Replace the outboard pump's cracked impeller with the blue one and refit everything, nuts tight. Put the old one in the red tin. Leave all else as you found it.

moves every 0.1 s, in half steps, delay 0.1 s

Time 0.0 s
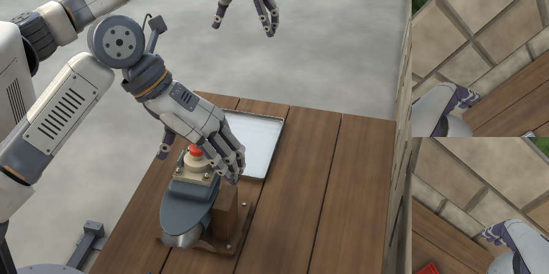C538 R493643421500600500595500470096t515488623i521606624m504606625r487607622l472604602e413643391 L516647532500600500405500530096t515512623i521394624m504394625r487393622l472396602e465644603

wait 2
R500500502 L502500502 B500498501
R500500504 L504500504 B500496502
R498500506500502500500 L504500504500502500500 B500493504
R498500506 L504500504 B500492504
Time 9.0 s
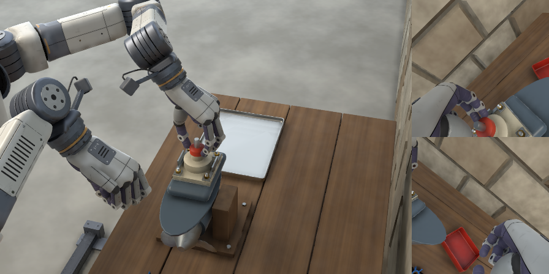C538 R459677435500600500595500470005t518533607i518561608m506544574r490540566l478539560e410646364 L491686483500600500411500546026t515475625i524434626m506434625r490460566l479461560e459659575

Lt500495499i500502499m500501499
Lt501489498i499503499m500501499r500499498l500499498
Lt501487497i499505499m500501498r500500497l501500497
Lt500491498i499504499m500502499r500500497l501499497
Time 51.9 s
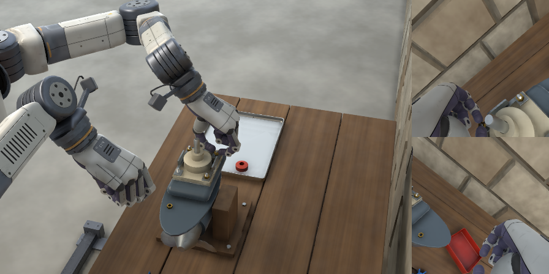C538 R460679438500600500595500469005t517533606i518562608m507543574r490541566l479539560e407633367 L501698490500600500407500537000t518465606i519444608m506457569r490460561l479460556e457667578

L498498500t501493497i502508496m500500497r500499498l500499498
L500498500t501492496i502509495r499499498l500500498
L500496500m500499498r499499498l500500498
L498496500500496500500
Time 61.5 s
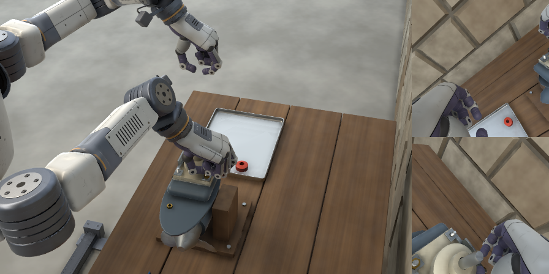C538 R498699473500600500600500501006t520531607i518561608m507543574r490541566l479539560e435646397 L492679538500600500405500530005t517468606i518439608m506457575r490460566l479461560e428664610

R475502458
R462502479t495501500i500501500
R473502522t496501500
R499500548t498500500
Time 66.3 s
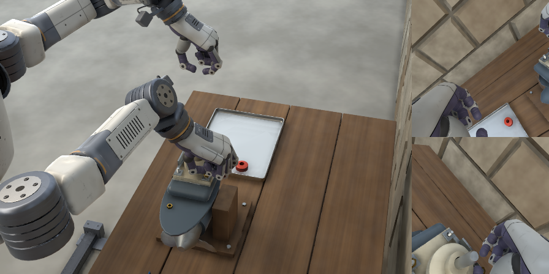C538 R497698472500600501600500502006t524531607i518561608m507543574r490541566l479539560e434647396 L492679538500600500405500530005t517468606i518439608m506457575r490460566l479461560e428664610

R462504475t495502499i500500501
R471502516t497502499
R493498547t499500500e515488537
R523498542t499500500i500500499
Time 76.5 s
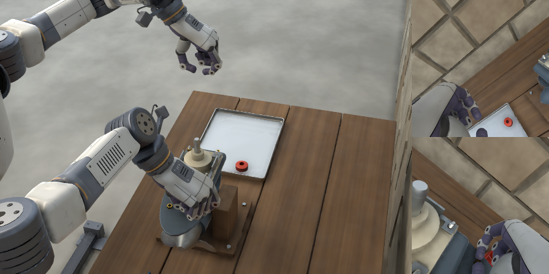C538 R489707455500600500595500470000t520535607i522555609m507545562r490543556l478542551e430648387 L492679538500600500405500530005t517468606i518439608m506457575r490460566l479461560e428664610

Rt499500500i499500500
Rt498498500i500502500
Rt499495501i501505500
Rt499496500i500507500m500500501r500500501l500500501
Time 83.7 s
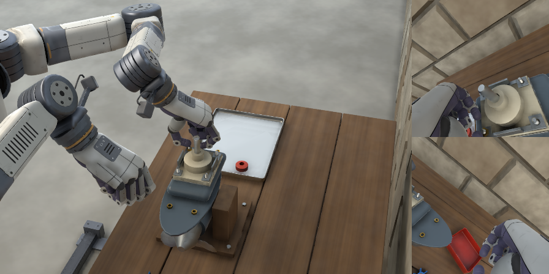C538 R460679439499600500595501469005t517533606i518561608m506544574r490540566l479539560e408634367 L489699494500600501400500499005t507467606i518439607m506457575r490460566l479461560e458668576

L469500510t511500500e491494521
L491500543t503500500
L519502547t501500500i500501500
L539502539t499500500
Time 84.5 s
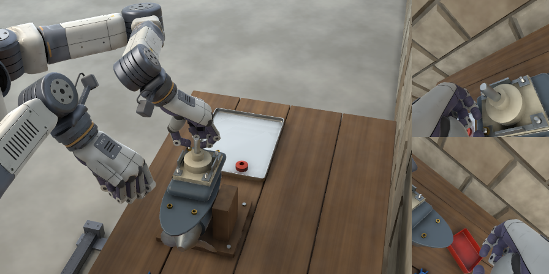C538 R460679439499600500595501470005t517533606i518561608m506544574r490540566l479539560e408634367 L488699494500600500400500499005t509468606i518438608m506457575r490460566l479461560e459668575

L469500510
L491500547
L521502547
L538504533i498505498e491494519
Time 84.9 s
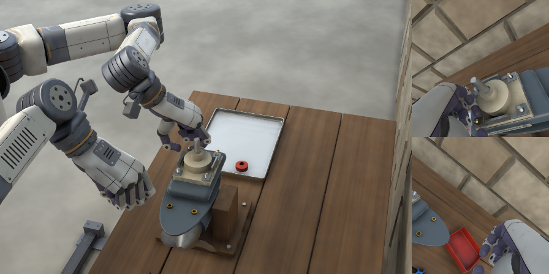C538 R460679437499600501595501469005t517533606i518561608m506544574r490540566l479539560e407634366 L486699497500600501400500500006t517468606i518437608m506457575r490460566l479461560e457669579

L527500486
L506498449i500501500
L479500455
L460502479
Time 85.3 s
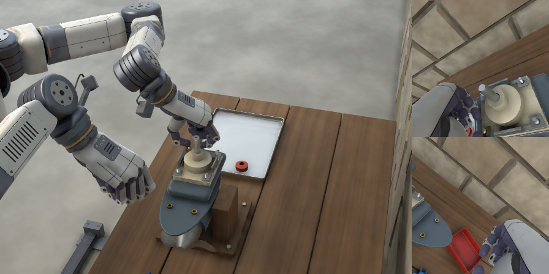C538 R460679439499600500595501469005t517533606i518561608m506544574r490540566l479539560e408634367 L487699494500600500400500499005t509468606i518439608m506457575r490460566l479461560e459668575

L469502514t509499500
L493500545
L519502547t501500500
L539502537
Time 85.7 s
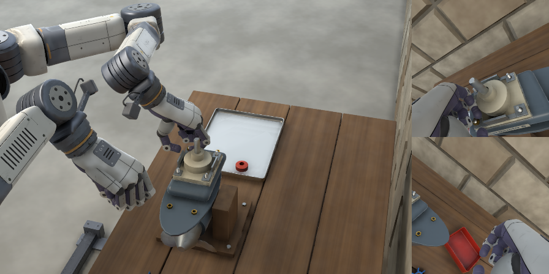C538 R460680436499600501595501469005t517533606i518561608m506544574r490540566l479539560e407634366 L485699495500600501400500500005t518467606i519437608m506457575r490460566l479461560e457668578

L528500498t499500500
L507500455
L481500453e516492469
L460500475t506500500
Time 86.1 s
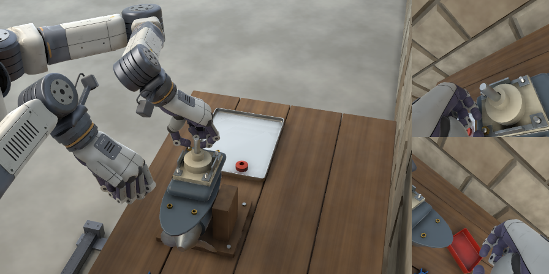C538 R461679439499600500595501470005t517533606i518561608m506544574r490540566l479539560e408633367 L487699494500600500400500499005t509468607i518439608m506457575r490460566l479461560e459668575

L469500512t509499500
L491502547
L520504549
L537504539
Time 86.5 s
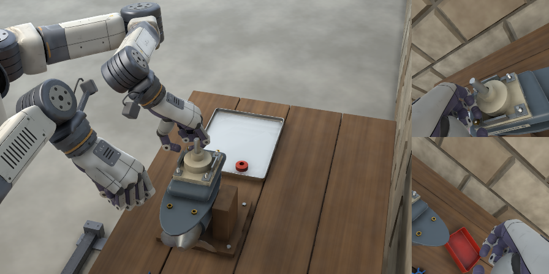C538 R460680436499600501595501469005t517533606i518561608m506544574r490540566l479539560e407633366 L485699493501600500400501502005t518467607i519438608m506457575r490460566l479461560e457668578

L522502523
L495500486
L488500475
L495500482
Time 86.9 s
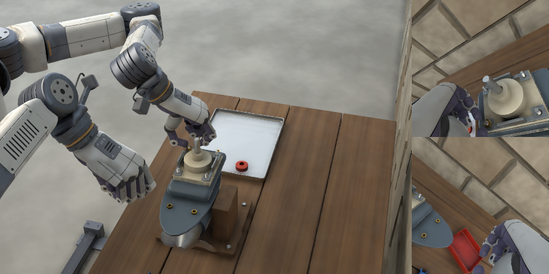C538 R460679438499600500595501469005t517533606i518561608m506544574r490540566l479539560e408633367 L487699495500600500400500499004t518467607i518439608m506457575r490460566l479461560e458668577

hold
L500500506
hold
hold
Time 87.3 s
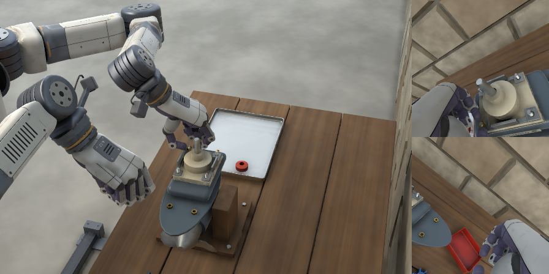C538 R460679438499600500595501469005t517533606i518561608m506544574r490540566l479539560e408633367 L487699495500600500400500499004t518467607i518439608m506457575r490460566l479461560e458668577

hold
hold
L487500487
L476500480
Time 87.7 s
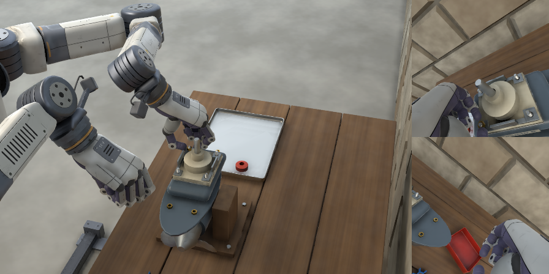C538 R460679438499600500595501469005t517533606i518561608m506544574r490540566l479539560e408633367 L485699494500600500400500499004t518467607i518439608m506457575r490460566l479461560e459668575

L482500507
L495500538t499500500
L519500543
L534502522i500505498
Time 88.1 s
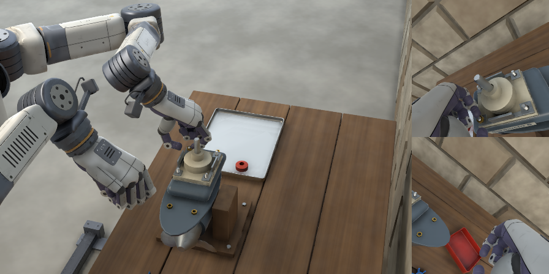C538 R460679438499600500595501469005t517533606i518561608m506544574r490540566l479539560e408633367 L485699497500600500400500500005t517467607i518438608m506457575r490460566l479461560e457669579

L529500478
L508500447i500500499
L481500457t502500500i500499500
L460500479t508499500e505492492
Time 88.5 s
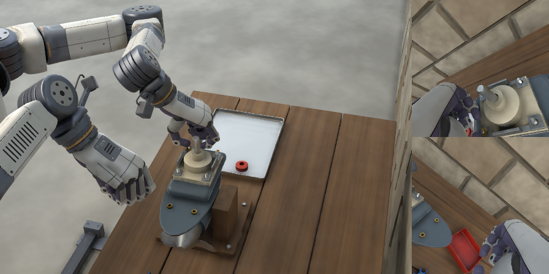C538 R460679439499600500595501469005t517533606i518561608m506544574r490540566l479539560e408633367 L487699493500600500400500499006t511468607i518439607m506457575r490460566l479461560e459669574

L469502516t509499499e491494519
L491500545t502500500i500501500
L519502545
L541502537t499500500i499503500
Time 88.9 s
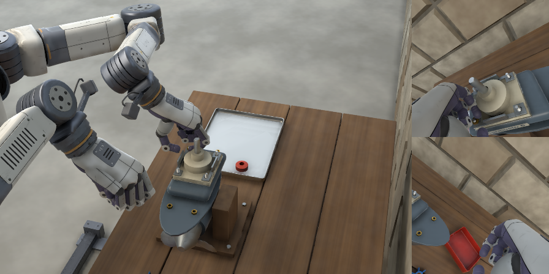C538 R460680436499600501595501469005t517533606i518561608m506544574r490540566l479539560e407634366 L485699493500600500400500501006t518468607i519437608m506457575r490460566l479461560e458668577

L531502508
L507500461
L481500455i500499500
L462500473
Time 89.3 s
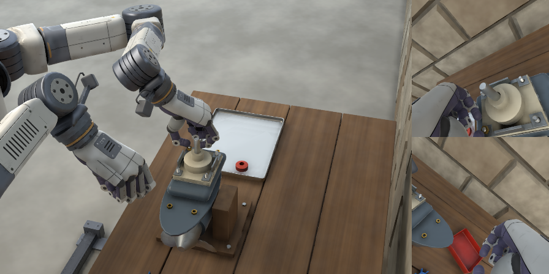C538 R461679439499600500595501470005t517533606i518561608m506544574r490540566l479539560e408634367 L487699494500600500400500499005t511468606i518439608m506457575r490460566l479461560e459669574

L469500512t508499500
L491500547t502500500i500501500
L519500543e482494535
L533502520i500506499
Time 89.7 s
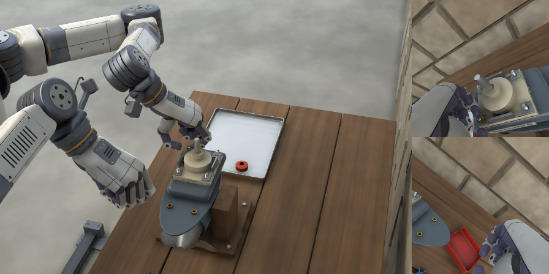C538 R460679438499600500595501469005t517533606i518561608m506544574r490540566l479539560e407634367 L485699498500600500400500500006t518468606i518437608m506457575r490460566l479461560e457669579

L529498478t499500500i500502499
L508500447
L481500457i500499500
L460502479t508499500
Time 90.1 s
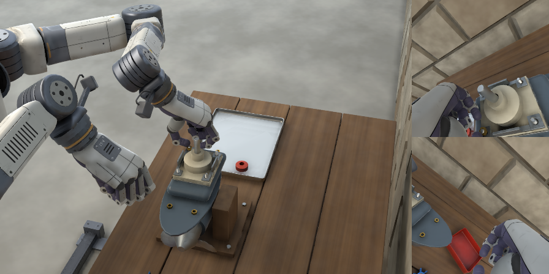C538 R460679439499600500595501469005t517533606i518561608m506544574r490540566l479539560e408634367 L487699493500600500400500499006t511468607i518439608m506457575r490460566l479461560e459669574

L469502514t508499499
L491500545t502499500
L519500545t501500500
L536502524i500505498
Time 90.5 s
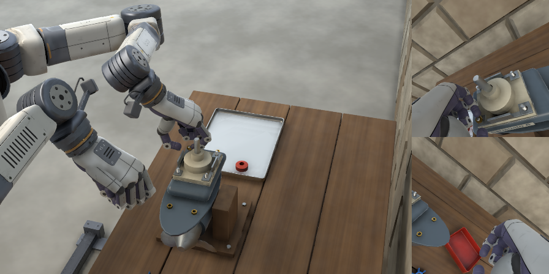C538 R460679437499600501595501469005t517533606i518561608m506544574r490540566l479539560e407634367 L485699497500600500400500500006t518467606i518437608m506457575r490460566l479461560e457669579

L529500480i500502499e511492479
L508500447i500501500
L479500457
L463502483
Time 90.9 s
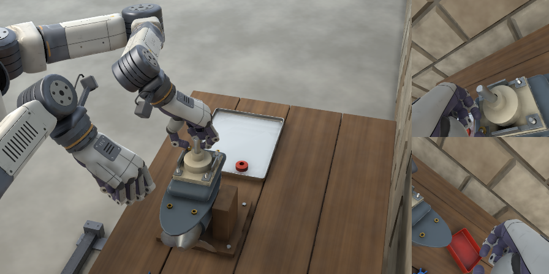C538 R460679438500600500595500469005t517533606i518561608m506544574r490540566l479539560e408633367 L487698492500600500400500499006t516468607i518438608m506457575r490460566l479461560e459668573

L473504522
L491500545t501499500
L517500541i500502499
L533500514i500504498
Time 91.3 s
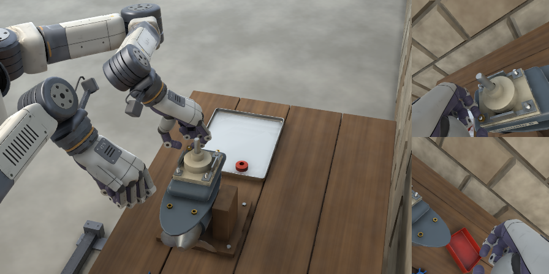C538 R460679438499600500595501469005t517533606i518561608m506544574r490540566l479539560e408633367 L485699498500600500400500499005t518467606i518438608m506457575r490460566l479461560e456669579

L530500476
L508500449
L479500459
L465500486
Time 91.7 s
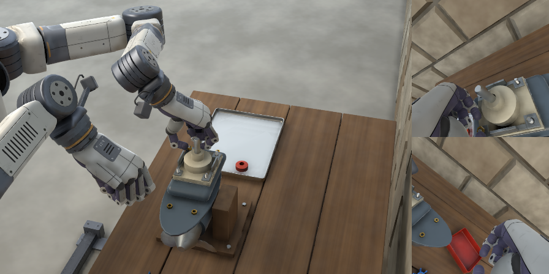C538 R460679438499600500595501469005t517533606i518561608m506544574r490540566l479539560e408633367 L487698492500600500400500499006t516468607i518438608m506457575r490460566l479461560e460669573

L471502522e490494525
L491500545i500501500
L517500541i500501500
L538500533i499502500
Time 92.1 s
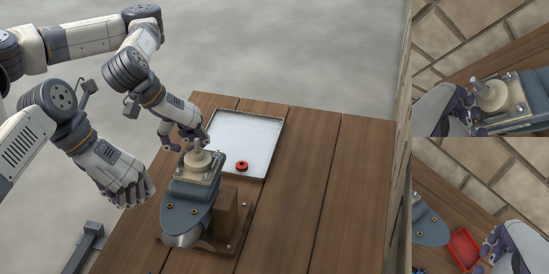C538 R460679436499600501595501469005t517533606i518561608m506544574r490540566l479539560e407634366 L485699494500600501400500501005t518467606i519438608m506457575r490460566l479461560e457669578

L530500502
L507500459
L479500455
L460500475
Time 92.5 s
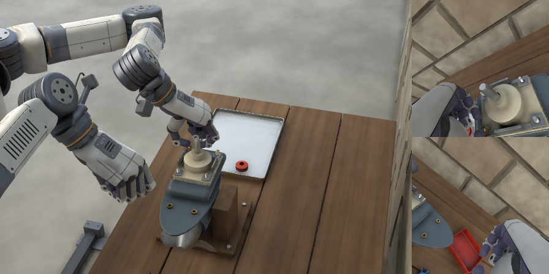C538 R460679439499600500595501470005t517533606i518561608m506544574r490540566l479539560e408633367 L487698493500600500400500499005t513468607i518439608m506457575r490460566l479461560e459669574

L471502514t506499500
L491500547t501500500
L519500545
L539502537t499500500i499501499e489494521
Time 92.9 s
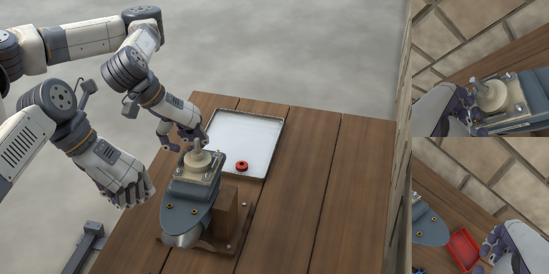C538 R460679436499600501595501469005t517533606i518561608m506544574r490540566l479539560e407634366 L485699494500600501400500501005t518467607i519438608m506457575r490460566l479461560e458669577

L521502517
L493500482
L488498473
hold
